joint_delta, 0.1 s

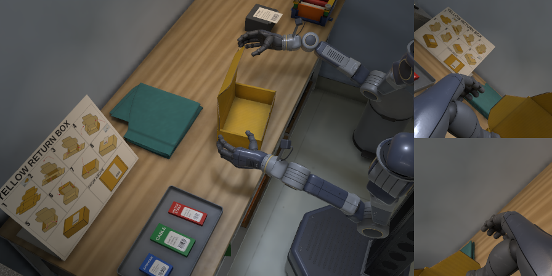R joints 53 37 -47 80 80 -33 35, 661 -254 981, 52 84 -11, 85 -53 0, 75, tips 15 2 125, 21 92 125, 4 92 125, -12 92 122, -28 93 108. L joints 69 -6 -61 118 27 -37 49, 533 156 973, 68 -70 -20, -73 -68 -8, 78, tips 15 0 125, 21 -93 125, 4 -93 126, -12 -93 122, -27 -93 108. Torso joints 523. Base. Camera 250 909 2008, 28 -54 -79, -90 -44 -1

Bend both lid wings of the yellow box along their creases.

R500500500500500500500499t500500500i500499500m500501500l500500500 L563484419487410545606501t500500500m500500500r500501500l500500500 B500500500
